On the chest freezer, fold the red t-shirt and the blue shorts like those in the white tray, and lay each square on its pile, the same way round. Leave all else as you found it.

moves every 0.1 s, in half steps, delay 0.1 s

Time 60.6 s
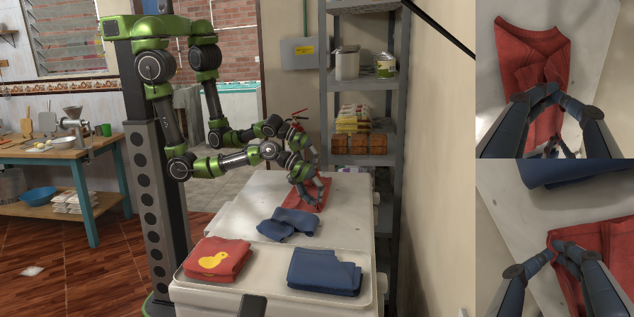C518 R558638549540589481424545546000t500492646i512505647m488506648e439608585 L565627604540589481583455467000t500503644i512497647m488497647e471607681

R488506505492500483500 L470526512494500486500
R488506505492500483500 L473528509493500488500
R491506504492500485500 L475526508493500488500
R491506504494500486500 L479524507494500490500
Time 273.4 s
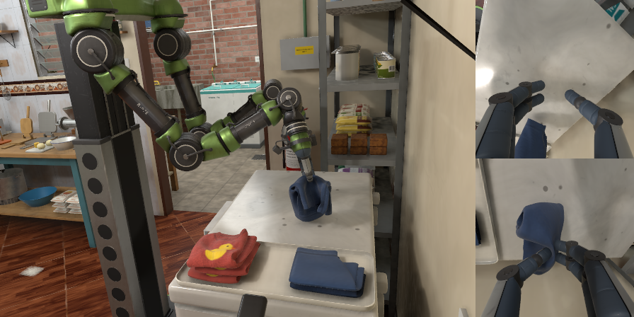C518 R547602520522596519502480598002t500487645i512507646m488506647e455575522 L551601603505599489599496515031t500524645i512477647m488477647e456589620

hold
hold
hold
hold
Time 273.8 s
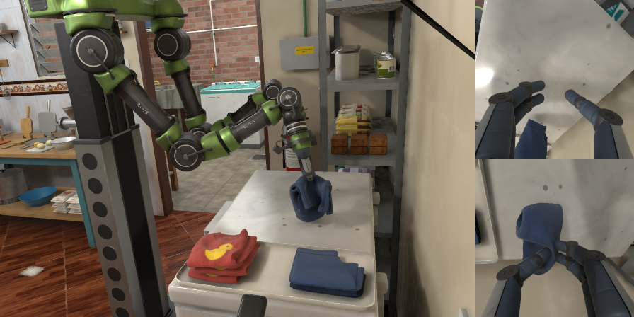C518 R548602520522596519502480598002t500487645i512507646m488506647e455575522 L551601603505599489599496515031t500524645i512477647m488477647e456589620

hold
hold
hold
hold
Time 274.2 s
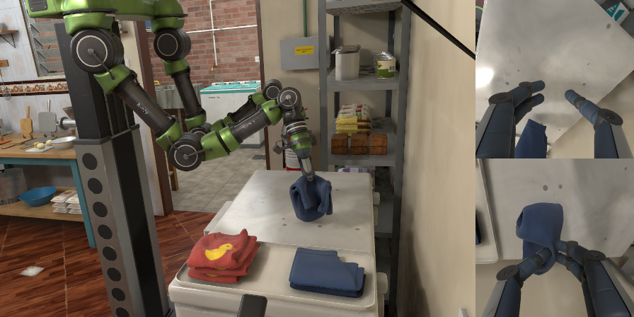C518 R548602520522596519502480598002t500487645i512507646m488506647e455575522 L551601603505599489599496515031t500524645i512477647m488477647e456589620

R498498499500498500500
hold
hold
R496498499
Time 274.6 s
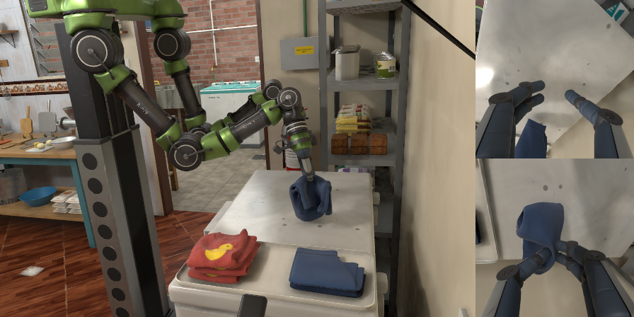C518 R548602520522596519502480598002t500487645i512507646m488506647e455575522 L551601603505599489599496515031t500524645i512477647m488477647e456589620

hold
hold
hold
hold
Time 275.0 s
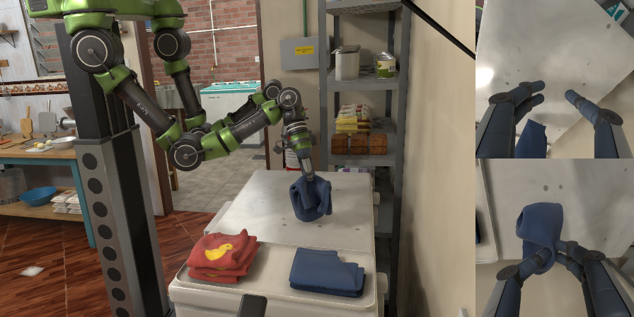C518 R548602520522596519502480598002t500487645i512507646m488506647e455575522 L551601603505599489599496515031t500524645i512477647m488477647e456589620

hold
R499498504
R500498508
R499498518500498500500
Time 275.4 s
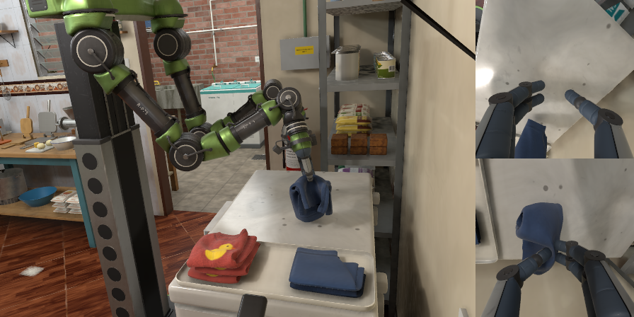C518 R548602521522596519502480598002t500487645i512507646m488506647e454575522 L551601603505599489599496515031t500524645i512477647m488477647e456589620

R498498529502496499500
R499500539502494499500
R501500548502492499500
R502500559502490499500
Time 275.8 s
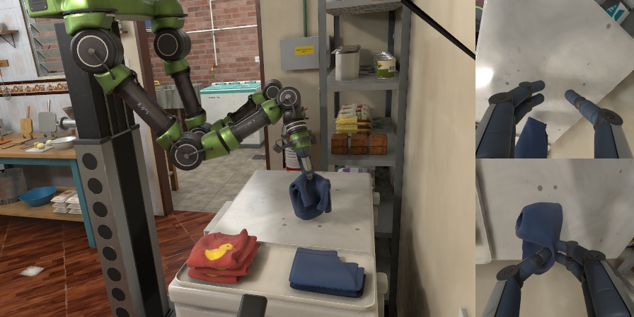C518 R548603525522595520499479598002t500487645i512507646m488506647e455575523 L551601603505599489599496515031t500524645i512477647m488477647e456589620

R501500563502488499500
R500502566503486497500
R499504564503486497500
R496506557503486497500
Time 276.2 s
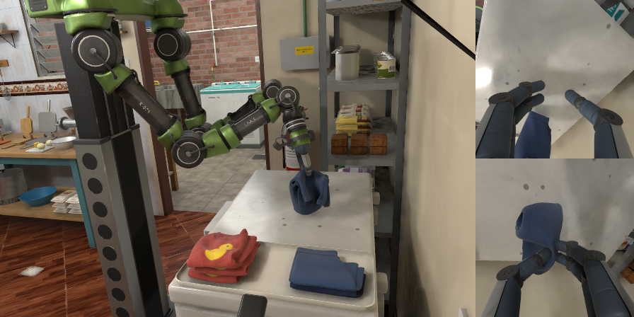C518 R549603535521595523493478597002t500487645i512507646m488506647e455575527 L551601603505599489599496515031t500524645i512477647m488477647e456589620

R495508548502486499500
R494508538502484499500
R492510527502486499500
R489512516501490498500
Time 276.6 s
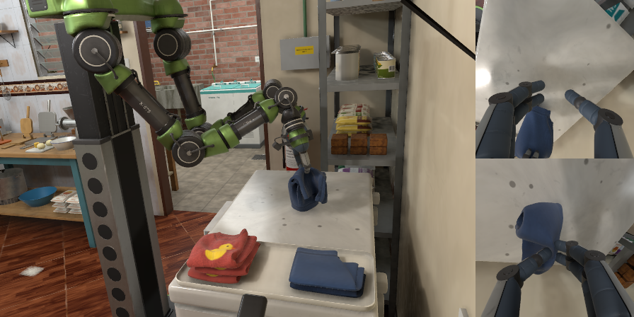C518 R548604544520595526485477596002t500487645i512507646m488506647e454575529 L551601603505599489599496515031t500524645i512477647m488477647e456589620

R488516507498496499500
R484524498495502503500
R482532491495506505500
R480540484492508506500
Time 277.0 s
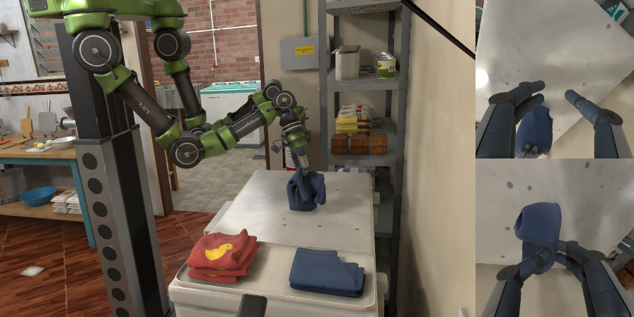C518 R547608545519595525483478596002t500487645i512507646m488506647e452576530 L551601603505599489599496515031t500524645i512477647m488477647e456589620

R481544480492508506500
R481544478492508506500
R483546479492508506500
R483544479490508506500
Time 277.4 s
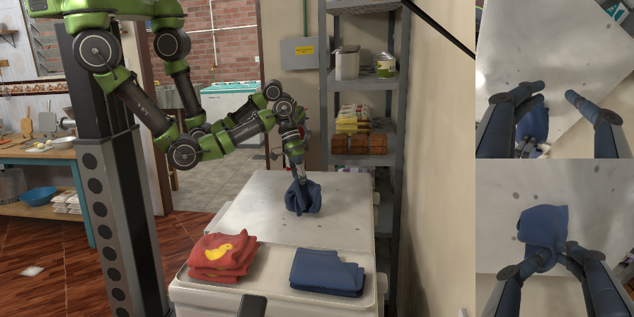C518 R544615542517597520488482598002t500487645i512507646m488506647e450577530 L551601603505599489599496515031t500524645i512477647m488477647e456589620

R485544479490508507500
R485542479488508507500
R488542478488508507500
R488542478488508507500
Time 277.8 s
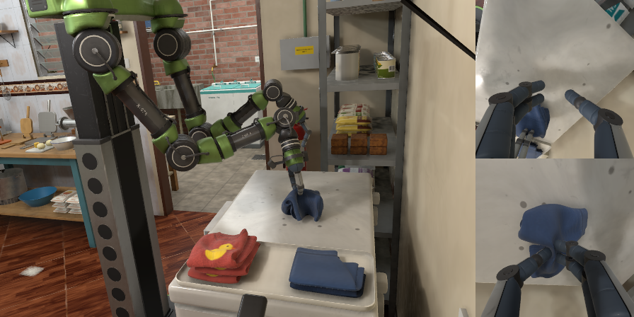C518 R542622538513598514493487599002t500487645i512507646m488506647e449578529 L551601603506599489599496515031t500524645i512477647m488477647e456589620

R489542480490508507500
R490540485490508507500
R491540487490506506500
R492540492490506506500
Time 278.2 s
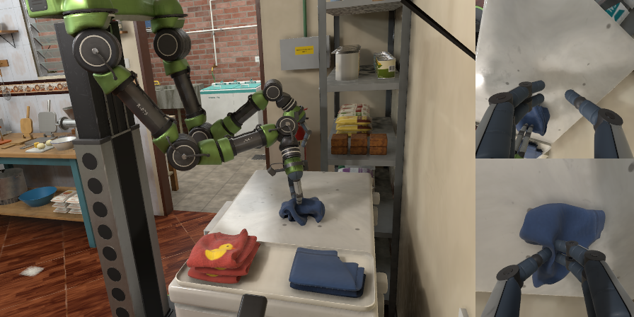C518 R540629535510599507498493600002t500487645i512507646m488506647e450578530 L551601603506599489599496515031t500524645i512477647m488477647e456589620

R492538492493504504500
R493536494495504505500
R493532494495504505500
R495528496
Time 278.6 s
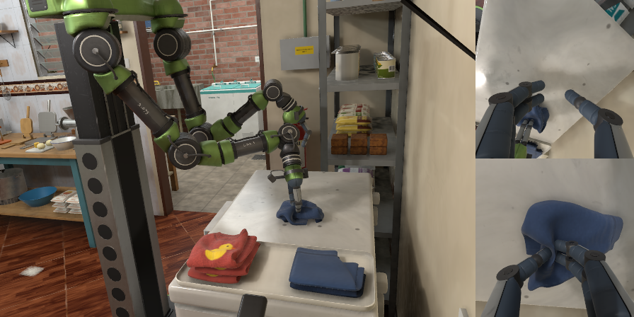C518 R539636534507600503500497600002t500487645i512507646m488506647e451577530 L551601603506599489599496515031t500524645i512477647m488477647e456589620

R496524499495504503500
R496520499
R496516499
R496512499499502502500
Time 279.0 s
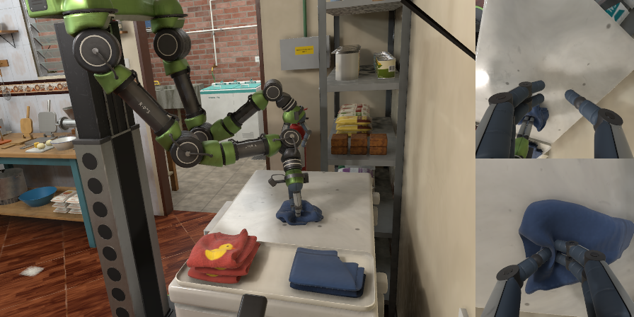C518 R539639534505600500502500600002t500487645i512507646m488506647e452576531 L551601603506599489599496515031t500524645i512477647m488477647e456589620

R496510501
hold
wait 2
R494502498t500512495i500492496m500489495
R494498498t500502498i500503499m500501498
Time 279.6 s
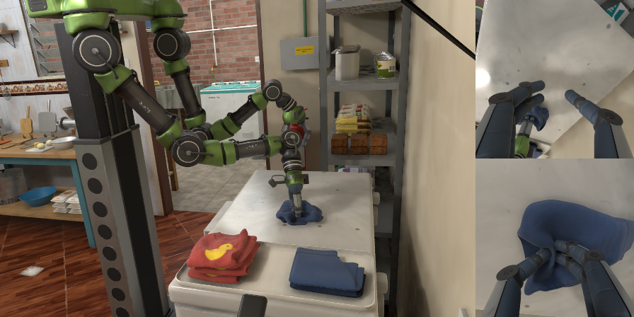C518 R539640534505600500503500600002t500487645i512507646m488506647e453575531 L551601603506599489599496515031t500524645i512477647m488477647e456589620

R494494498t500491500i500514500m500514499
R496490499t500487501i500517501m500519500
R496486499t500485501i500518501m500520500
R498484499t500488501i500515501m500516500
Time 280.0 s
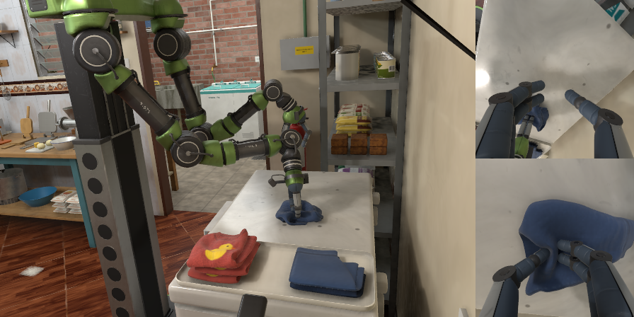C518 R539639534505600500503500600017t500481644i512516646m488514646e453576531 L551601603505599489599496515031t500524645i512477647m488477647e456589620

R498484499t500496501i500511500m500512500
R498484499t500501500i500505500
R498478499i500498500m500499501
R496472499t500502500i500495500m500495501
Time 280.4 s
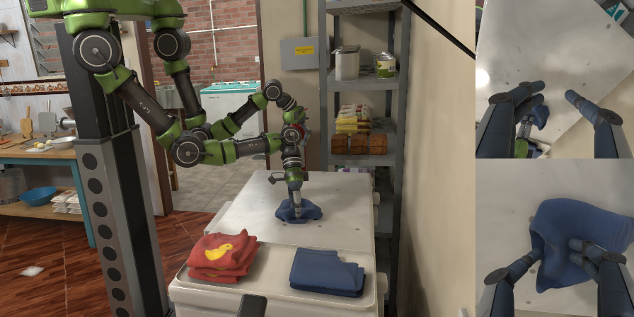C518 R539637534504600500503500600041t500472646i512530646m488531646e453576531 L551601603506599489599496515031t500524645i512477647m488477647e456589620

R496466499
R498462499m500496500
R498462501498498499500
R498462501
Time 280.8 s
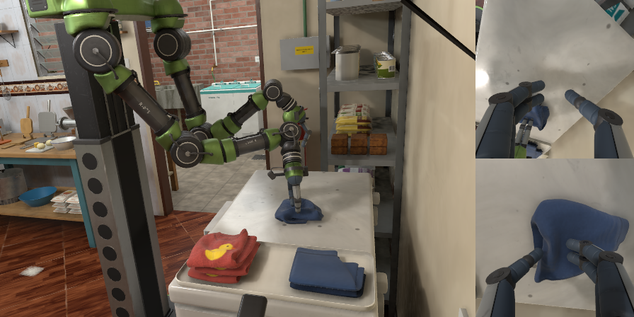C518 R539632534505600500503500600035t500474646i512526646m488526647e452576531 L551601603505599489599496515031t500524645i512477647m488477647e456589620

R496466507499496498500
R496468513501494496500
R495470526501492496500
R494470536501490496500
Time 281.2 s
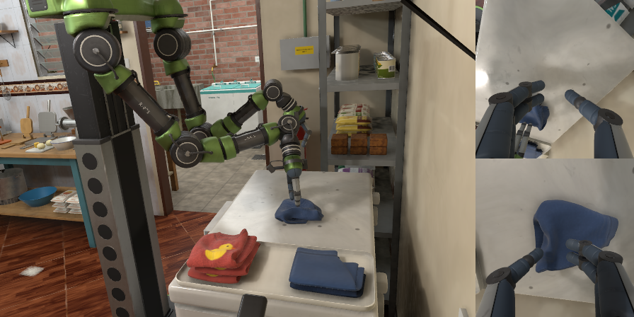C518 R539627535506600500501500600034t500474646i512525646m488525647e452576531 L551601603505599489599496515031t500524645i512477647m488477647e456589620

R495472546501490496500
R493474554499490496500
R494476565499490496500
R493478571499490496500
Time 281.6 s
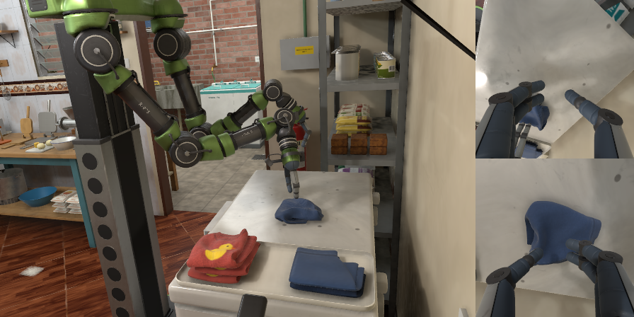C518 R538622541508600500496500600034t500474646i512525646m488525647e451576534 L551601603505599489599496515031t500524645i512477647m488477647e456589620

R492482573501492496500
R492484566501492496500
R494488552
R494492536
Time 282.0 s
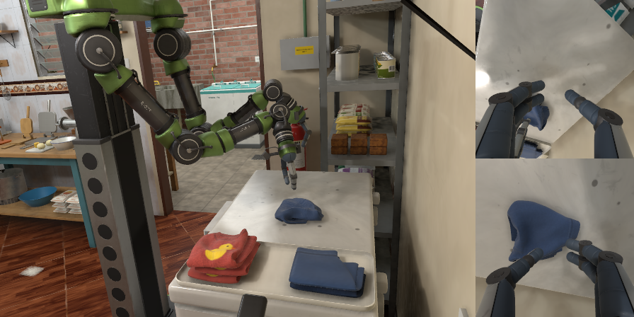C518 R538619553510600500491501600034t500474646i512525646m488525647e451576538 L551601603505599489599496515031t500524645i512477647m488477647e456589620

R497496520
hold
R498498501
hold
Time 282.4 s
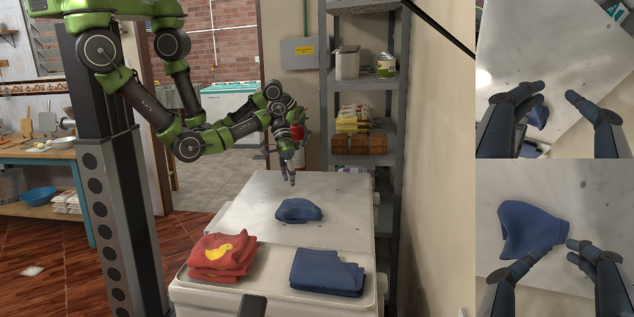C518 R537619558510599501489500599034t500474646i512525646m488525647e451575540 L551601603505599489599496515031t500524645i512477647m488477647e456589620

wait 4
R497498497
hold
hold
hold
Lt500505500i500495500m500495500
Lt500513500i500487500m500487500
Lt500521500i500479500m500479500
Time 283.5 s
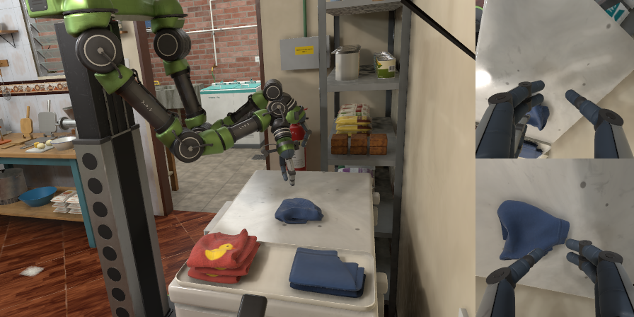C518 R537619558510599501489500599034t500474646i512525646m488525647e451575540 L551601603505599489599496515035t500527645i512475647m488475647e456589620

Lt500526500i500474500m500474500
Lt500524500i500476500m500476500
hold
hold
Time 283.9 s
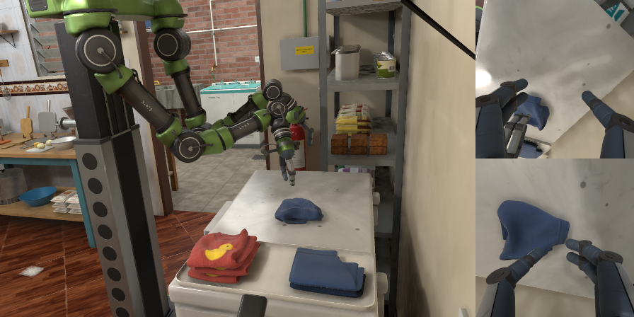C518 R537619558510599501489500599034t500474646i512525646m488525647e451575540 L551601603505599489599496515090t500554646i512447647m488447647e456589620

hold
hold
hold
Li500499500
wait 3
R499502502 L499498502500498500500
R499506504 L502498507
R501512511499502502500 L508498517498496499500
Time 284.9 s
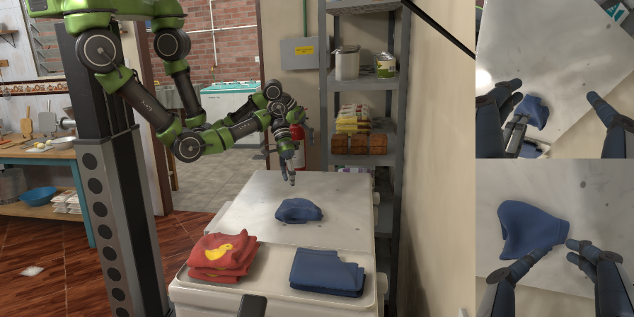C518 R537619558510599501489500599034t500474646i512525646m488525647e451575540 L551601604505599489599496515099t500559645i512442647m488443647e456589620

R502520515499504502500 L511498522498496499500
R504528522501506504500 L513498527498494501500
R506532524501508504500 L513498527498494501500
R508534525501508502500 L513498527498494501500
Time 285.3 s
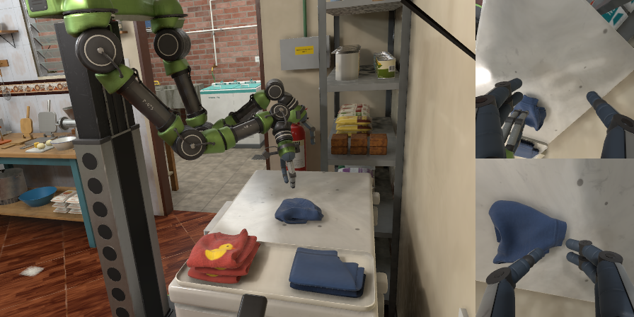C518 R538622560509600500492500600034t500474646i512525646m488525647e453573542 L553601607505599488598497518099t500559645i512442647m488443647e458589621

R506536522499508502500 L511498526498494501500
R503536518499508502500 L511498526
R503534513499508504500 L511496526498494499500
R500534508501508504500 L513496527498494499500
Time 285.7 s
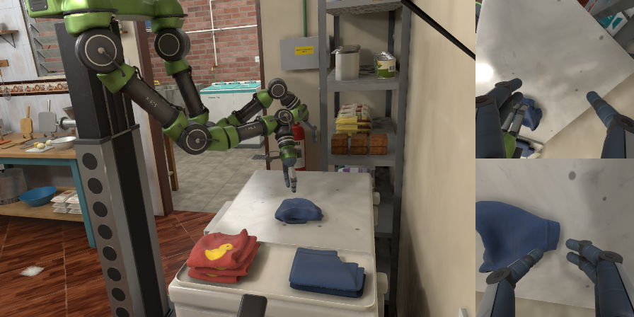C518 R539629564507600500496501600034t500474646i512525646m488525647e456570544 L556601612505599487598498521099t500559645i512442647m488443647e460588622

R499534504 L514498525498494501500
R498534501 L513498527
R498534499 L513500527499496502500
R498534499 L513498527498494499500
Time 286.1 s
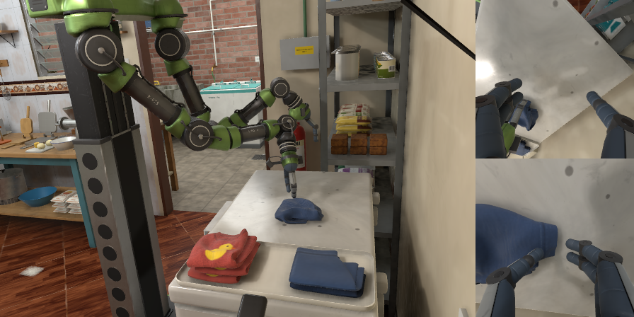C518 R540634565505600500499500600034t500474646i512525646m488525647e459568546 L558601616504599486597499524099t500559645i512442647m488443647e462588623

R496534499 L513498527498494499500
R497530497 L513498527498494501500
R497526497 L511498526498494501500
R499520498 L511498522
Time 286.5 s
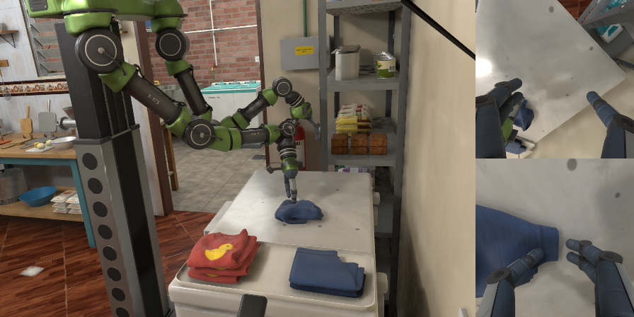C518 R540640565505600500499500600034t500474646i512525646m488525647e460567546 L561601621504599485596500527099t500559645i512442647m488443647e465587624

R498514499 L508498517500496500500
L504496509500498500500
hold
hold
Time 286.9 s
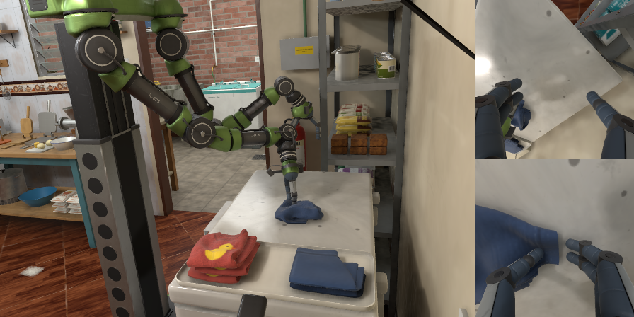C518 R540642565505600500499500600034t500474646i512525646m488525647e460566547 L562601623504599484596500529099t500559645i512442647m488443647e466586625

hold
R497502495t500504500i500496500m500495500
R498502493t500505500
R496504491t500505500i500495500m500495500
R496504491t500505500i500496500m500495500
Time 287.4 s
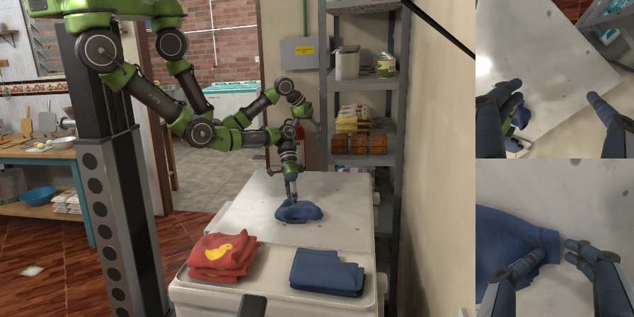C518 R540642565505600500499501600028t500477645i512522646m488522647e461566546 L562601623504599484596500529099t500559645i512442647m488443647e467586625

R496504491t500505500i500496500m500495500
R496504491i500496500m500495500
R496502493t500504500i500495500m500494500
R496502493t500504500m500494500
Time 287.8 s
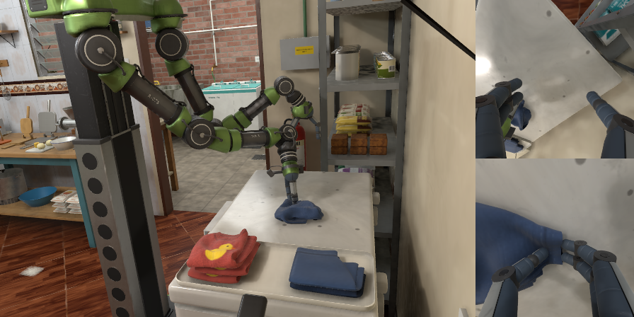C518 R540642563506600500499501600018t500482645i512518646m488517647e460566546 L562601623504599484596500529099t500559645i512442647m488443647e467586625

R496502491i500495500m500494499
R496502491t500504501i500495500m500494500
R496502491t500504501i500495500m500494500
R496502491t500504501i500495500
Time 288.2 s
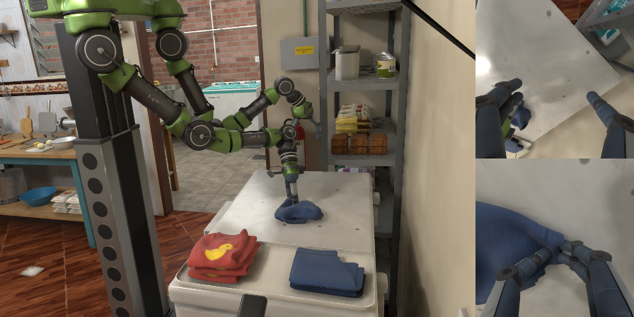C518 R540642562505600500499500600009t500486645i512513647m488510647e460567545 L562601623504599484596500529099t500559645i512442647m488443647e467586625

Rt500505500i500495500m500494500
Rt500505500i500494500m500493499
Rt500505500i500494500m500492499
Rt500500499i500493499m500492498
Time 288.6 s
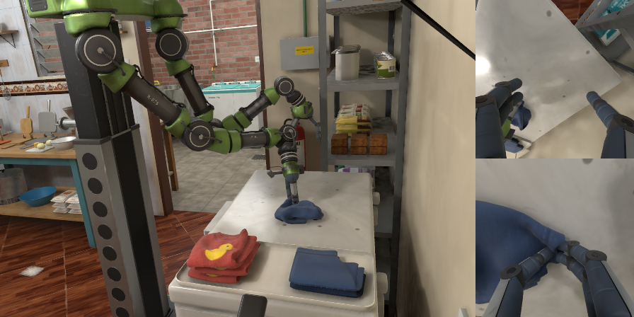C518 R540642561506600500499500600001t500490646i512509647m488507648e460567544 L562601623504599484596500529099t500559645i512442647m488443647e467586625

Rt500500499i500493499m500496498
Rt500503499i500497499m500496498
Rt500507498i500495498m500493497
Rt500511496i500493496m500491496
Rt500513495i500491495m500489495
Rt500512495
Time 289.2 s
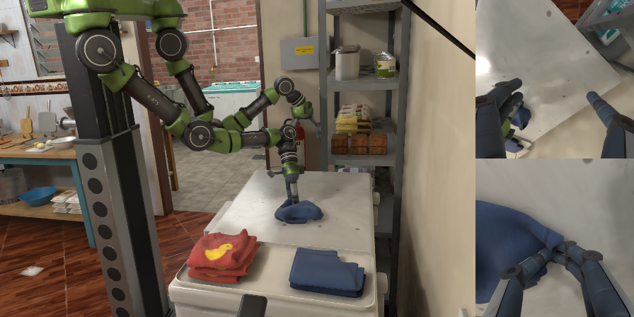C518 R540642561506600500499500600000t500490645i512506647m488505647e460567544 L562601623504599484596500529099t500559645i512442647m488443647e467586625

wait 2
R494502498
R494498498
R495490496502498499500
R495482495
R498472493503496497500
R498462493505494495500
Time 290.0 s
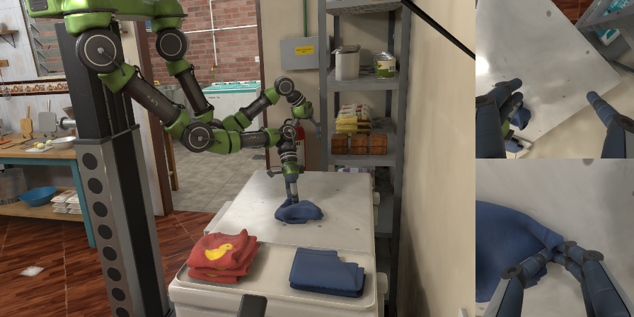C518 R540641561506600501498500600000t500491645i512506647m488505647e458569544 L563601623504599484596500529099t500559645i512442647m488443647e467586625

R498454491505492495500
R499446489508490494500
R499442487506490493500
R499438487508490494500
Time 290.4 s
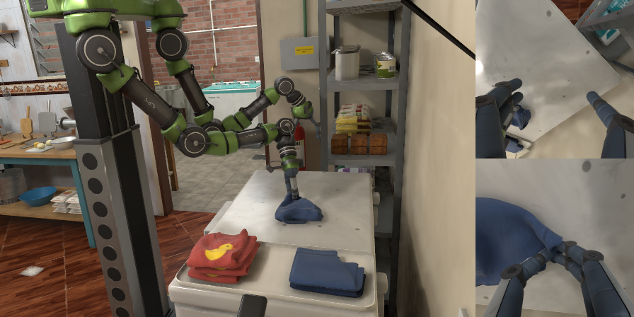C518 R540634560508600504495497600000t500491645i512506647m488505647e455572541 L562601623504599484596500529099t500559645i512442647m488443647e467586625

R499438487508490494500
R499436487508490494500
R500438485508490494500
R500438484506490493500
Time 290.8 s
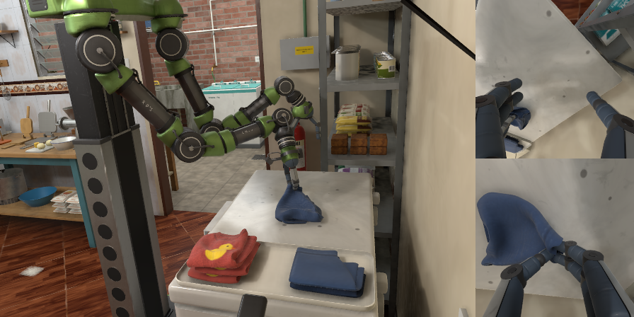C518 R540625558512599509489493599000t500491645i512506647m488505647e452575539 L562601623504599484596500529099t500559645i512442647m488443647e467586625

R500438484508490494500
R500438484508490494500
R500438484510490494500
R501438482510490493500
